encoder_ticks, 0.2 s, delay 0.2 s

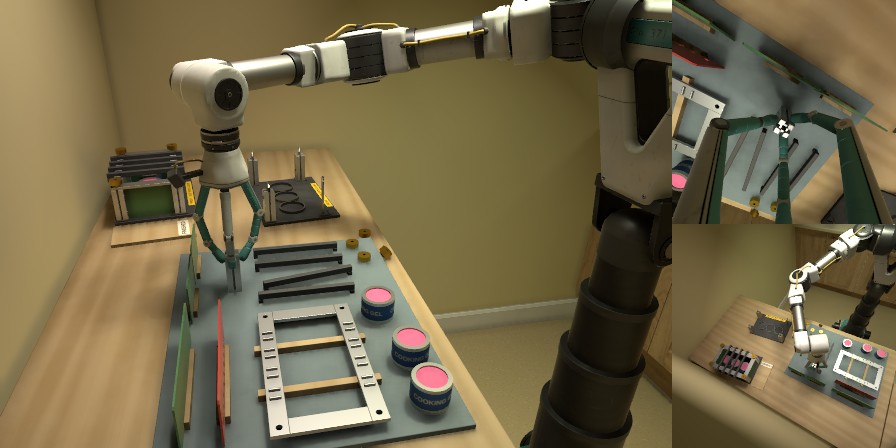R joints 75 39 -76 68 -102 89 -57, 636 -231 72, 0 0 -100, -10 -100 0, 23, tips 0 -16 198, 16 9 199, -17 9 199. Torso joints 425. Base. Camera 683 558 521, -26 -86 -44, -96 28 1
2907,2494,1178,2818,884,3061,1395,23,0,-16,198,16,9,199,-17,9,199,425,0,0,2048

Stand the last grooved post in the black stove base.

2932,2553,1190,2891,902,3099,1402,7,0,-12,197,6,4,196,-7,5,196,425,0,0,2048
